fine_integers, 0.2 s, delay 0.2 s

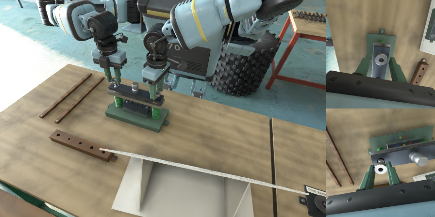R 396 -185 170, 0 2 -100, -4 100 2, 29. L 391 -7 161, 0 0 -100, 99 -13 0, 44. Base. Camera 895 190 617, -67 -22 -71, -35 94 4
39584,-18537,17016,703,-31383,-251,2874,39110,-715,16086,23568,20751,4,4395,0,0,0

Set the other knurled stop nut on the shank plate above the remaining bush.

39386,-18496,15877,1049,-31261,-134,2045,39195,-781,16082,23578,20743,1,4395,6,14,0
